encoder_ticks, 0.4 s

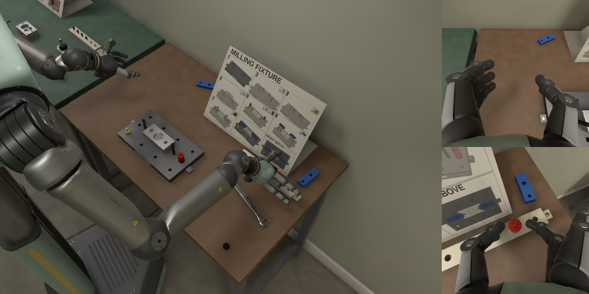R joints 19 36 -32 82 -12 -46 147, 681 -351 54, 68 -14 -72, -15 -99 5, 36, tips 0 -28 145, 23 101 131, 0 26 147, -23 102 129. L joints -6 58 -51 135 54 -61 116, 451 292 171, 76 15 -64, 15 -99 -4, 72, tips 0 45 145, 23 -44 147, 0 -44 147, -23 -44 147. Torso joints 934. Base. Camera 138 -819 1158, 33 49 -81, 83 -55 0
2263,2461,1688,2976,1910,1527,3718,36,0,-28,145,23,101,131,0,26,147,-23,102,129,1981,2713,1465,3586,2660,1352,3373,72,0,45,145,23,-44,147,0,-44,147,-23,-44,147,934,0,0,2048

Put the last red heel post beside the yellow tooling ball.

2269,2465,1669,2966,1919,1536,3725,30,0,-24,145,23,103,128,0,22,147,-23,102,129,1981,2713,1465,3586,2659,1352,3374,72,0,46,145,23,-44,147,0,-44,147,-23,-44,147,935,0,0,2048
